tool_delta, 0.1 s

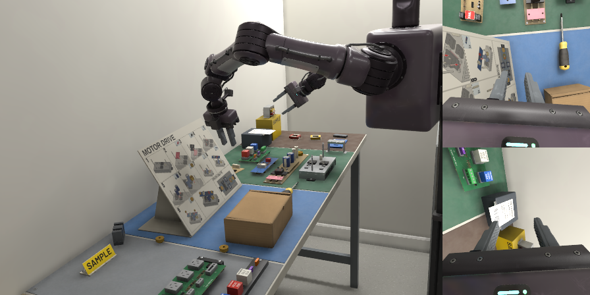R 239 402 1973, -72 57 39, -50 -82 28, 60. L -7 407 1454, 20 94 27, 80 0 -60, 28. Base. Camera 616, -2 28 96, 100 8 0

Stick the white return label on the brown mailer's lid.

R502500499500500500500 L498501499500500500500 B518481491
